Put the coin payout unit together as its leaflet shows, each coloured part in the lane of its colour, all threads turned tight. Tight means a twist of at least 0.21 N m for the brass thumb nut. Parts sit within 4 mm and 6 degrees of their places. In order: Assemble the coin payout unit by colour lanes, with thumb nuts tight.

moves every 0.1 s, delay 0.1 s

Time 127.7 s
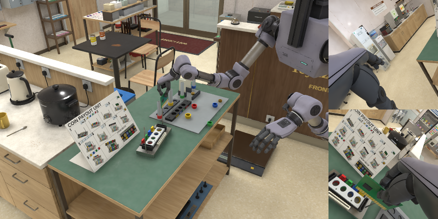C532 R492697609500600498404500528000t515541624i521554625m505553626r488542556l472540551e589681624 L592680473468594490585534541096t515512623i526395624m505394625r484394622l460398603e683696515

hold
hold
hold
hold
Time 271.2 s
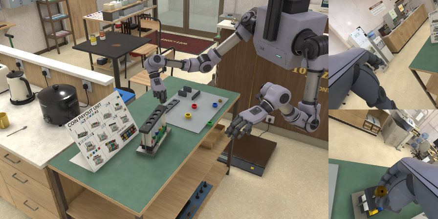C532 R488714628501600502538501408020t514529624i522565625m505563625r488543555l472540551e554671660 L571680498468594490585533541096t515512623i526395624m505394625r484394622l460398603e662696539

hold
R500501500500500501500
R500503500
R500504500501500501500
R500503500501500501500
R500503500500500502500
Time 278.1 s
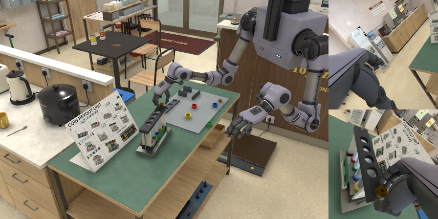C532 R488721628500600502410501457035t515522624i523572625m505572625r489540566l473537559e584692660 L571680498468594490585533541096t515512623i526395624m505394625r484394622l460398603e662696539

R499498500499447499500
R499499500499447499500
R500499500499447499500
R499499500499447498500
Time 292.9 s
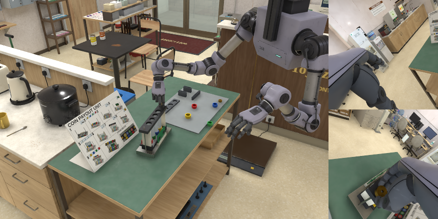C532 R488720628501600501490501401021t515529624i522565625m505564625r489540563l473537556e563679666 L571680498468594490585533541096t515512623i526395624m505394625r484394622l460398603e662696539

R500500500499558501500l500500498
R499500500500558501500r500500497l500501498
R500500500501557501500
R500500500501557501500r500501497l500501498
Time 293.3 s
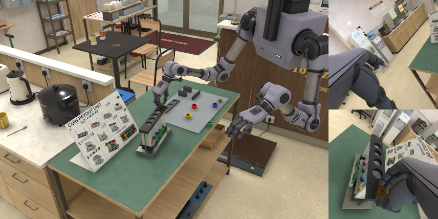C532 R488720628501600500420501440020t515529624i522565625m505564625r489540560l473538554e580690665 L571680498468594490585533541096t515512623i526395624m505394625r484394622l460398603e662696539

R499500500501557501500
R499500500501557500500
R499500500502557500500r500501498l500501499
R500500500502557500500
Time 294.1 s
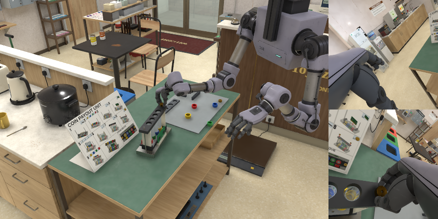C532 R488720628500600499435501576020t515528624i522565625m505563625r488542556l472540551e581686633 L571680498468594489585534541096t515512623i526395624m505394625r484394622l460398603e662696539

R500499500501556500500
R500499500501547499500
R500499500501538499500
R500499501500521499500
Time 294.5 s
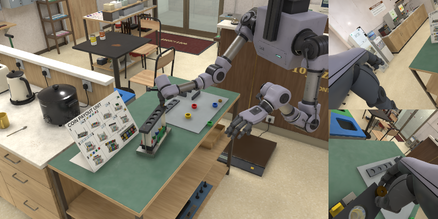C532 R488720628499600500505500600020t514528624i522564625m505563625r488542556l472540551e565673627 L571680498468594489585534541096t515512623i526395624m505394625r484394622l460398603e662696539

R500499501500508499500
hold
hold
R500500500500502500500t502510498i500495499m500497499r500501500
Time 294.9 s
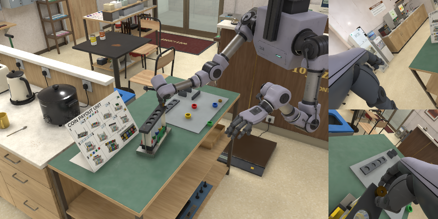C532 R488720628500600500524500597021t515528624i522564625m505563625r488542556l472540551e560668626 L571680498468594490585533541096t515512623i526395624m505394625r484394622l460398603e662696539

R500500500500501500500t501503499i500498499m500499499r500501500
R500500500500490500500t500499500i500501500m500501500r500499500
R500500500500476500500r500499500
R500501500500461500500i500501500m500501500
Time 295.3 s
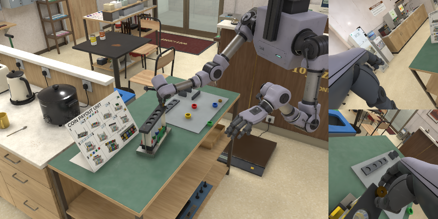C532 R488720628500600500521500598023t514527624i522565625m505564625r488543556l472540551e561669626 L571680498468594490585533541096t515512623i526395624m505394625r484394622l460398603e662696539

R500501500500452500500t500499500i500501500m500501500
R501501500500448500500t500497500i500503500m500503500
R501500500500446500500t500494500i501506500m500506500r500499503l500499502
R500500500500447500500t500496500r500499505l500499504
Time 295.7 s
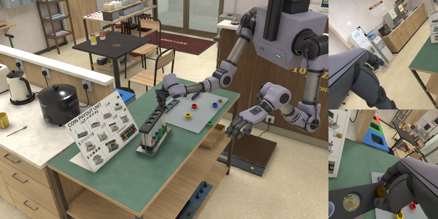C532 R488720628501600500452500588028t515524624i522568625m505567625r488542556l472540551e575682630 L571680498468594490585533541096t515512623i526395624m505394625r484394622l460398603e662696539

R500500500500446501500r500499507l500499505
R500500500499446501500r500499506l500499505
R500500501499447500500m500501500r500499505l500499504
R499500501499446500500
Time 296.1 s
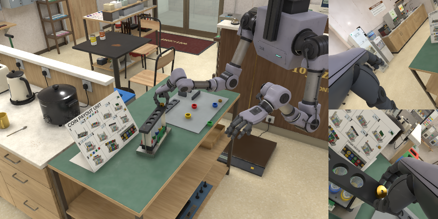C532 R488720628501600501405500530035t515521624i523572625m505571625r489540564l473538558e587690639 L571680498468594490585533541096t515512623i526395624m505394625r484394622l460398603e662696539

R499500500499446500500
R500500499498447500500
R500500499498446500500
R500500500498447499500
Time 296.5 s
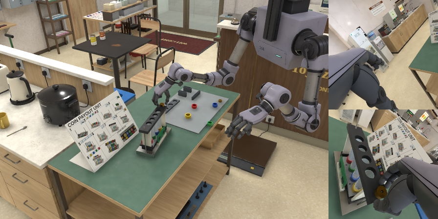C532 R488721628500600501410501457036t515521624i523572625m505572625r489540566l473537559e586692656 L571680498468594490585533541096t515512623i526395624m505394625r484394622l460398603e662696539

R500499500499446499500
R499498500499446499500
R499499500498447499500
R500499500498446498500
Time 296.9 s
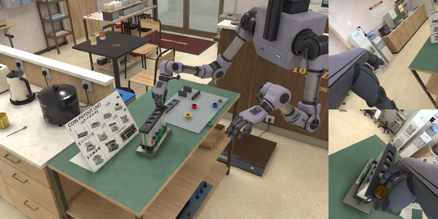C532 R488721628499600502464502407036t515521624i523572625m505572625r489540566l473537559e574686668 L571680498468594490585533541096t515512623i526395624m505394625r484394622l460398603e662696539

R500499500499447498500
R499499500499447499500
R499499499499447499500
R500498499499454499500
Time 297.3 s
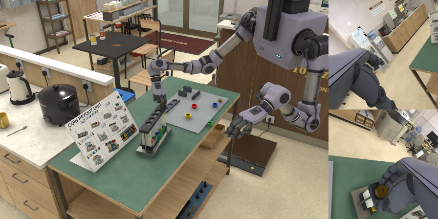C532 R488721628499600501528501404036t515521624i523572625m505572625r489540566l473537559e557675662 L571680498468594489585534541096t515512623i526395624m505394625r484394622l460398603e662696539

R501498498500464498500
R502499500501480499500
R502499499501492499500
hold
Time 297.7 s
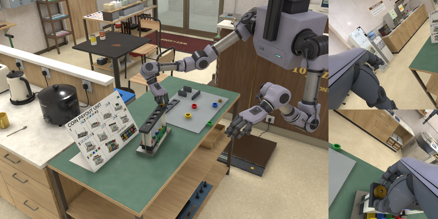C532 R488720627500600500571500430036t515521624i523572625m505572625r489540566l473537559e546661650 L571680498468594489585534541096t515512623i526395624m505394625r484394622l460398603e662696539

hold
R499500500500502500500t500502500i500498500m500499500
R500500500500503500500t500505500i500495500m500495500
R500500500500505500500t500509500i499492500m500492500
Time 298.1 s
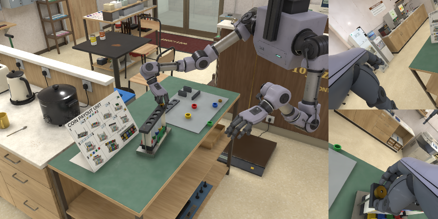C532 R488720628500600500571500430034t515522624i523571625m505571625r489540566l473537559e546661649 L571680498468594490585533541096t515512623i526395624m505394625r484394622l460398603e662696539

R500500500500509500500t500507500i500495500m500490500
R500500500500518500500t500501500i500495500m500495500
R500500501500529500500t501501500i500498500m500501500
R500501501500541500500t501507498i500496499m500499499r500500499
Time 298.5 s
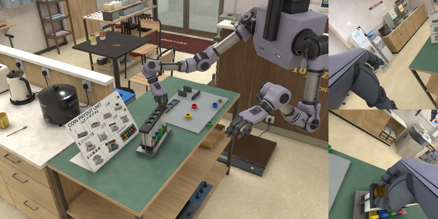C532 R488720627500600500561500421023t514527625i522566626m505564626r489540566l473537559e549666653 L571680498468594490585533541096t515512623i526395624m505394625r484394622l460398603e662696539

R500501501500551500500t502514496i500495498m500496498r500500497l500500498
R501500500500556500500t502515496i499492497m500493497
R500500500499558501500t502513497r500500497l500500497
R500500499499558501500i499491498r500500497
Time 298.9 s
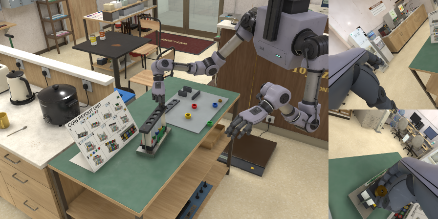C532 R488721628501600502500502400021t514529624i522565625m505564625r489540563l473538558e563679666 L571680498468594490585533541096t515512623i526395624m505394625r484394622l460398603e662696539

R500500499499557501500i499492498l500500498
R500500499500558501500t502513496r500500497l500500498
R500500500500557501500
R499500500501557501500t502514496m500494498r500501497l500501498
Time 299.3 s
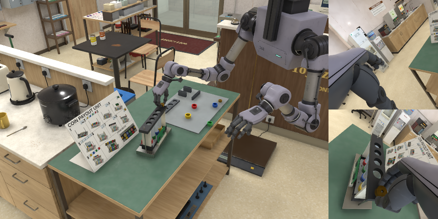C532 R488721628501600500421501439020t514529624i522565625m505564625r489540559l473538555e580690665 L571680498468594490585533541096t515512623i526395624m505394625r484394622l460398603e662696539

R499500500501558501500
R499499500501558501500
R500500500501558500500r500501499l500501498
R499500500502557500500
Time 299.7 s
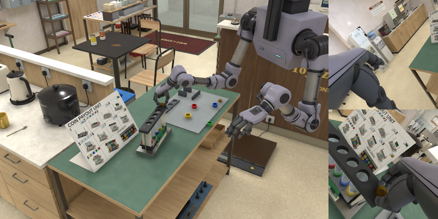C532 R488721628501600499400501506020t515529624i522565625m505563625r488541557l473538553e588692647 L571680498468594489585533541096t515512623i526395624m505394625r484394622l460398603e662696539

R499500499502557500500
R500499499502557500500m500495498r500502499l500501499
R500499500502557500500
R499499500502558500500
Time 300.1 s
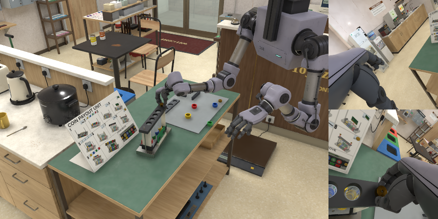C532 R488721627500600499442501582020t514529624i522565625m505563625r488543556l472540551e582686633 L571680498468594489585534541096t515512623i526395624m505394625r484394622l460398603e662696539

R499499500501557499500
R500499500501549499500
R500499501501537499500
R500499501501521499500
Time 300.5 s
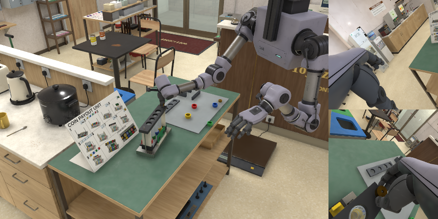C532 R488721627500600500512500599020t514529624i522565625m505563625r488543555l472540551e565673627 L571680498468594489585534541096t515512623i526395624m505394625r484394622l460398603e662696539

R500499501500508499500
hold
R500499500500500500500
Rt503511498i500494499m500496499
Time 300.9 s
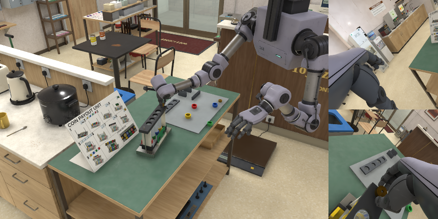C532 R488721627500600500524500597020t514529624i522564625m505563625r488543555l472540551e560668626 L571680498468594490585533541096t515512623i526395624m505394625r484394622l460398603e662696539

R500500500500502500500t501504499i500498499m500498499
R500500500500501500500t499500500i500500499m500501500
R500500500500490500500t500499500i500501500
R500500500500476500500m500501500
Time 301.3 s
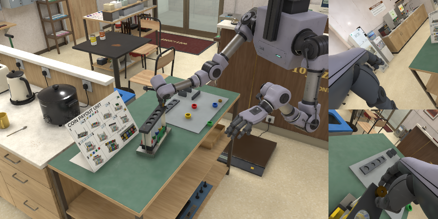C532 R488721628500600500524500597023t513527624i522565625m505565625r488543555l472540551e559667626 L571680498468594490585533541096t515512623i526395624m505394625r484394622l460398603e662696539

R500501500500462500500t500499500i500501501m500501500
R500501500500452500500t500497500i500503500m500503500
R501501500500447500500t500494500i501505500m500507500r500499503l500499502
R501500500500447500500t501495500m500506500r500499505l500499504
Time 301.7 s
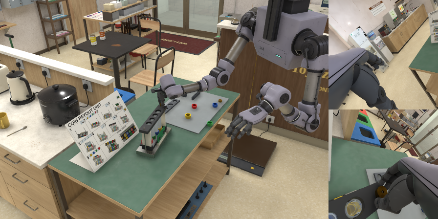C532 R488721627501600500468500595028t514525625i522568626m505567625r488543556l472540551e571678628 L571680498468594490585533541096t515512623i526395624m505394625r484394622l460398603e662696539

R500500500500447501500t501498500m500503500r500499505l500499504
R500500501499446501500i500501500r500499505l500499505
R500500501499446501500r500499505l500499504
R500500501499447500500r500498504l500499504
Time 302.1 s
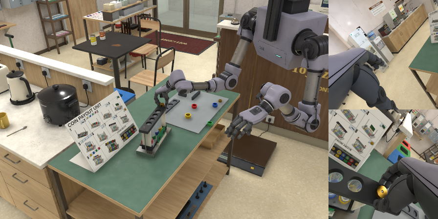C532 R488721628501600500412501547035t515521625i523572626m505572625r488542562l473538557e585689636 L571680498468594490585533541096t515512623i526395624m505394625r484394622l460398603e662696539

R500500500499447500500r500499503
R500500500499446500500
R499500500499446500500
R499499500498446500500
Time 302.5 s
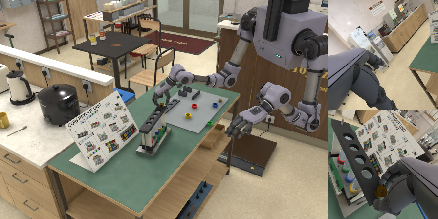C532 R488721628501600501401501484035t515522625i523572626m505572625r489540566l473538559e588693651 L571680498468594490585533541096t515512623i526395624m505394625r484394622l460398603e662696539

R500499500498446500500
R500499500498446499500
R499499500499447499500
R499499500499448499500
